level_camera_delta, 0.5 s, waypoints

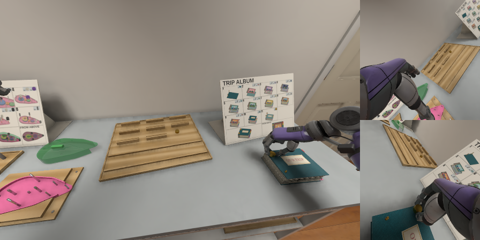R 366 393 317, 0 100 0, -78 0 62, 10, tips 10 35 123, 25 62 125, 6 59 124, -10 43 56. L -344 90 160, 0 100 0, -16 0 -99, 96, tips 15 12 123, 21 -106 124, 4 -106 125, -13 -107 122. Base. Head 9 36. Camera 452, 0 59 81, 100 0 0

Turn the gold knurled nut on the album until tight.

R500504498500541500490t512520493i497489496m499491496r500500500 L500500500 B500500500 E499500
